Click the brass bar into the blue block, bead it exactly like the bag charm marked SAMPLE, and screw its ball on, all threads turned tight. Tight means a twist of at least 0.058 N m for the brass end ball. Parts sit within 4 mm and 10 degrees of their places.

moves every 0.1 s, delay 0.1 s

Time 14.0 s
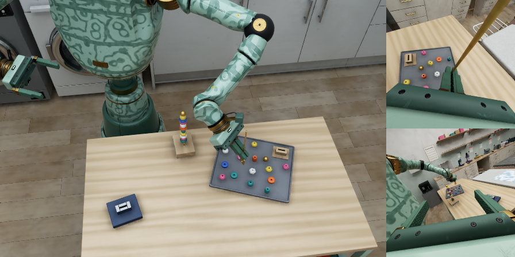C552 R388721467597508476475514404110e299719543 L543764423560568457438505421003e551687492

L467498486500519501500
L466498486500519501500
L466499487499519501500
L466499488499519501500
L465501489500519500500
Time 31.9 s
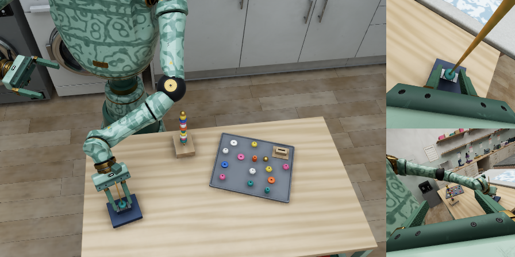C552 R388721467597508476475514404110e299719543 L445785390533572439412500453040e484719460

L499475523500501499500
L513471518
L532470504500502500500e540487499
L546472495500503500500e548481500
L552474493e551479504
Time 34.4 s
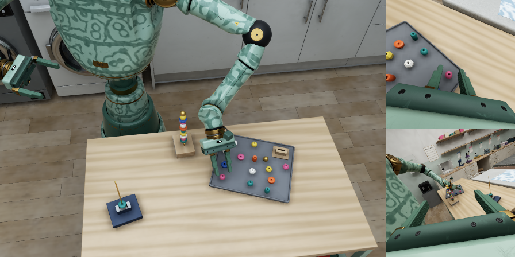C552 R388721467597508476475514404110e299719543 L528788424520572434404500471037e551695495

hold
hold
L500509499499501500500
L500518498
L501520499
L500515500
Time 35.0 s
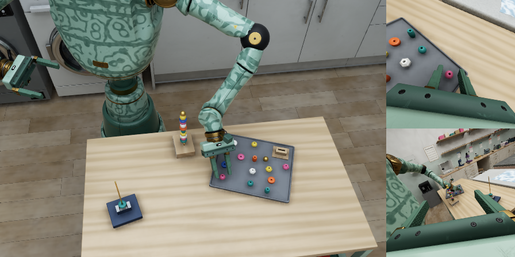C552 R388721467597508476475514404110e299719543 L528793423520572433404500472037e550698494

L500508501
hold
hold
L500499500500500500481
hold
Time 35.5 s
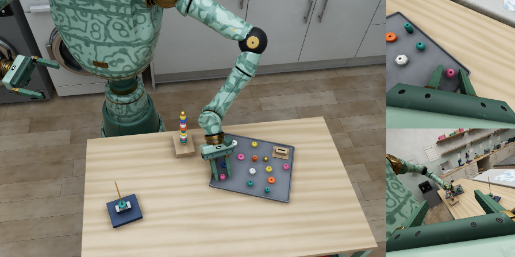C552 R388721467597508476475514404110e299719543 L528796424520572433404500472037e549700493

hold
hold
hold
L500500500500500500497
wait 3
L500490501
L500479501
L499467500
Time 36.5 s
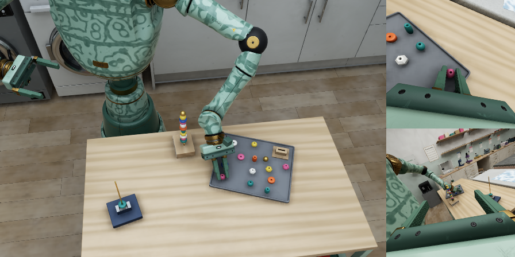C552 R388721467597508476475514404110e299719543 L528795423520572433404500472020e549700493

L496459499
L489454496
L480454494500499500500
L469458490500498500500
L461465488501497500500e492504484
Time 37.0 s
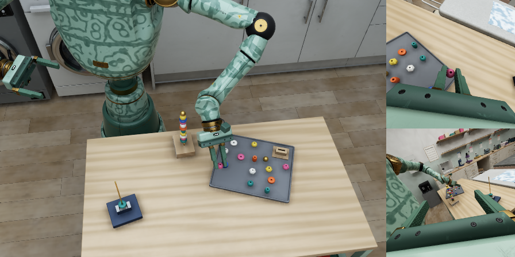C552 R388721467597508476475514404110e299719543 L523774422520572433404500471020e553689497

L455472486501497500500e486512476
L453476485500497500500e481517471
L452479485500496500500
L452478484500496500500
L452478484500497500500
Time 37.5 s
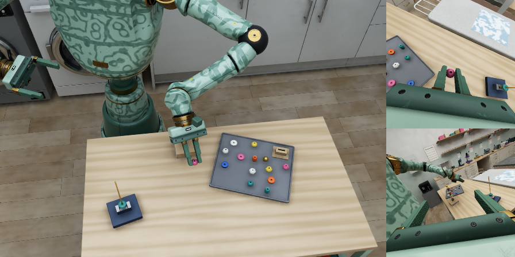C552 R388721467597508476475514404110e299719543 L501759414524572435406500465020e546695485

L452478485500497500500
L452478485500497500500
L452478485500497500500
L452480485500496500500
L451483485500496500500
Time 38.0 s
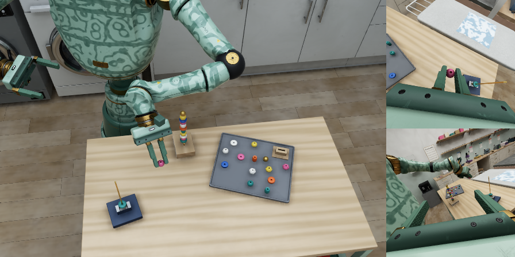C552 R388721467597508476475514404110e299719543 L475747406528572437409500459020e527703467

L450488484500497500500
L452494485500498500500
L458500487
L465503490499499500500
L476504493499499500500
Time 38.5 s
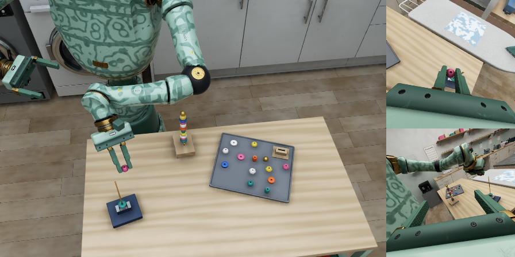C552 R388721467597508476475514404110e299719543 L450743397532572439411500454020e501705455

L485503496
L493502498
hold
hold
hold
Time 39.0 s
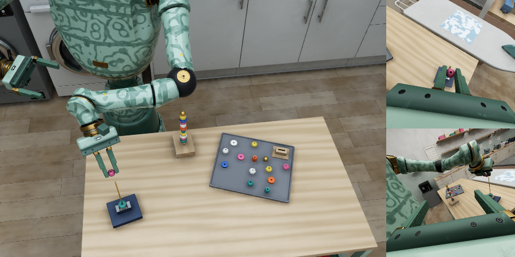C552 R388721467597508476475514404110e299719543 L443744395533572438412500453020e492706453

hold
L503500494
L506501488
L507503487
L506505490
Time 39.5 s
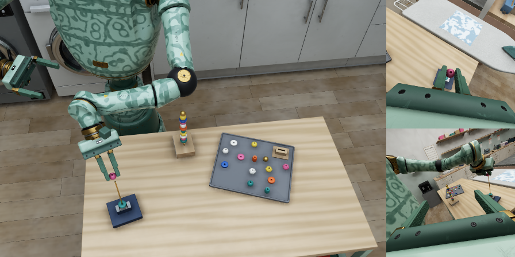C552 R388721467597508476475514404110e299719543 L444744392533572438412500453020e493705453

L503507495
L501509499
L500516500
L500522500
L500531500
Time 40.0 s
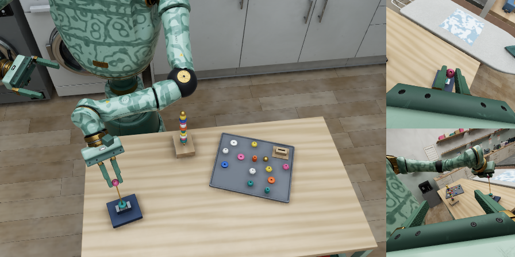C552 R388721467597508476475514404110e299719543 L445750390533572438411500453020e493706454

L500539499
L500541499500499501500
L500541500
L500540500e491510505
L500537500
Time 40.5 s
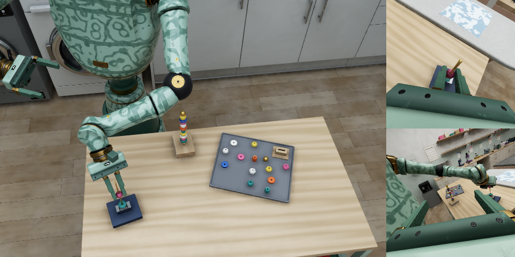C552 R388721467597508476475514404110e299719543 L445771390533572439412500453020e489713457

L500528501
L500521501
L500511500
hold
hold
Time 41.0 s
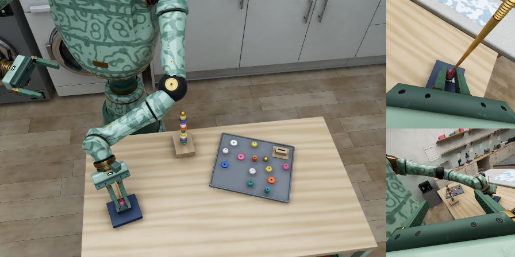C552 R388721467597508476475514404110e299719543 L445782390533572438412500453020e485717458

L500500501500500500520
hold
L500499500
hold
L500499501
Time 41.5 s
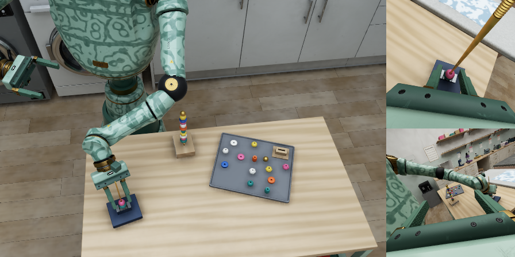C552 R388721467597508476475514404110e299719543 L445782390533572438412500453040e485717458

L496498509
L493496517
L498492525
L509488529500499499500
L527485524
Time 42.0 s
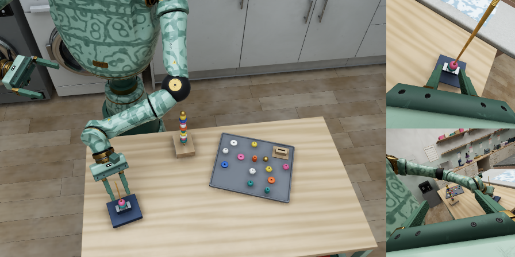C552 R388721467597508476475514404110e299719543 L444780398532572438412500453040e488718460

L543484516500498500500
L552483512500497500500e550488507
L552484512
L552483512500498499500
L552483513500498499500
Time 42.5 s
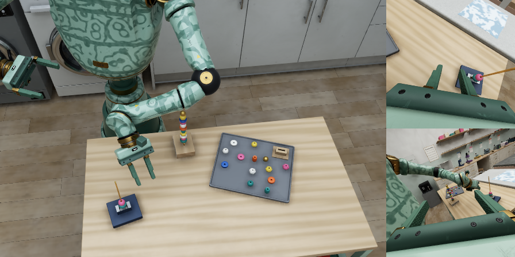C552 R388721467597508476475514404110e299719543 L467771406534572439413500451040e511715464

L552483513500497500500
L552483512
L552483512501498500500
L552483512501497499500
L551484513500497499500
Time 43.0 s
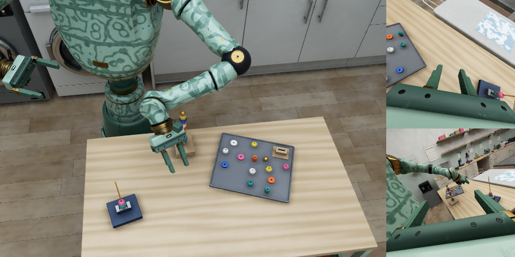C552 R388721467597508476475514404110e299719543 L494762413536572441415500447040e534704475

L551486515500498500500
L551490518500498500500
L550495522500497500500
L546503527500497500500
L541511531500498500500
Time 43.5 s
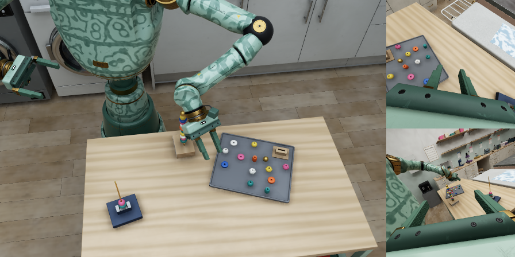C552 R388721467597508476475514404110e299719543 L520757423539572442417500444040e551689491

L535520535500498499500
L528526537500498499500
L521531538
L516535538500499500500
L512536537500498500500
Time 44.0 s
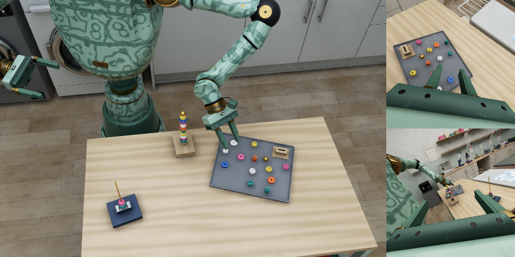C552 R388721467597508476475514404110e299719543 L536770442541572444419500442040e556681503

L511536536
L509531532500499500500
L507525526
L505518519
L504512512
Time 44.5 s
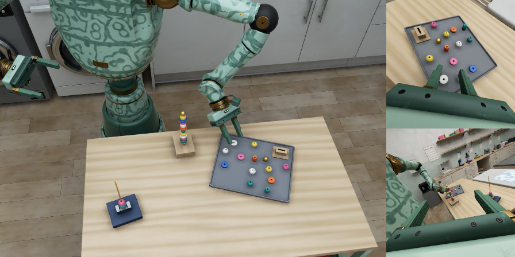C552 R388721467597508476475514404110e299719543 L540786458541572444420500440040e556686503

L502506506
L500501502500499500500
hold
hold
hold
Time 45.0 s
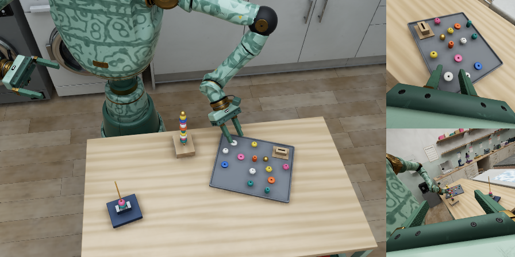C552 R388721467597508476475514404110e299719543 L541788461542572445420500440040e555688503

L499509501
L499518502
L499519501
L499514500
L499507500
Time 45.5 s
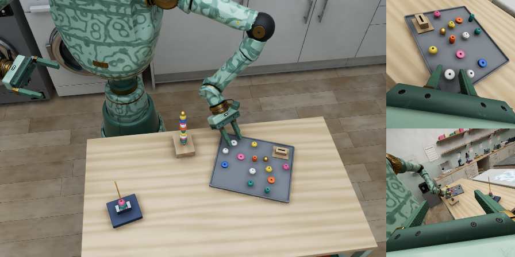C552 R388721467597508476475514404110e299719543 L541795461542572445420500440040e554693501

hold
hold
L501500501500500499482
hold
L500500500500500500500
hold
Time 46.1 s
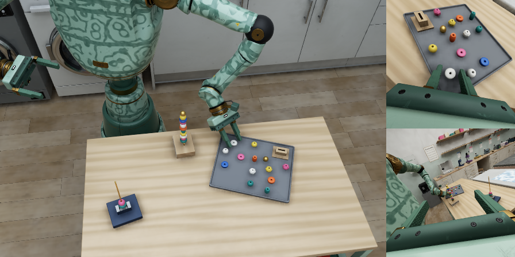C552 R388721467597508476475514404110e299719543 L541796461542572445420500440040e553695501

hold
hold
hold
hold
L500489500500500500497
L500478499
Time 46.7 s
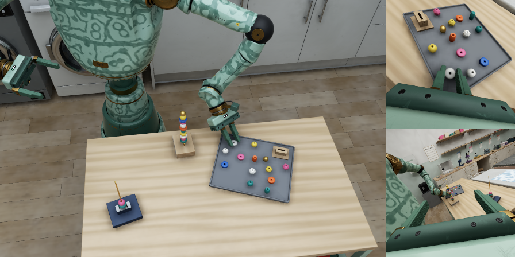C552 R388721467597508476475514404110e299719543 L540796461542572445420500440024e553695501

L498469490
L496466479500501500500
L493469465
L491475454500501500500
L489478449500501500500
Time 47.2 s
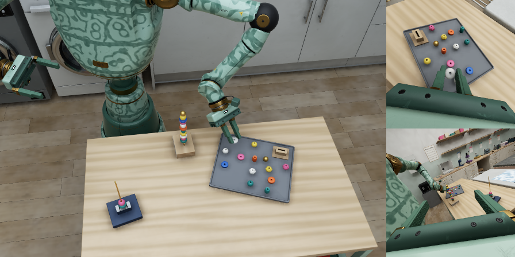C552 R388721467597508476475514404110e299719543 L539782453542572444420500440024e556685503

L486478450500502501500
L479478454500502501500
L471478459500502500500e490510479
L462478465500502500500
L456479472500502500500
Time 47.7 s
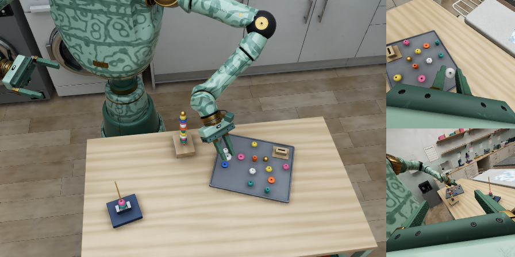C552 R388721467597508475475514404110e299719543 L530770427540572443418500443024e553688495

L451482480500502500500
L448482484499503500500
L447482486
L448483487500502500500
L448484486500502500500
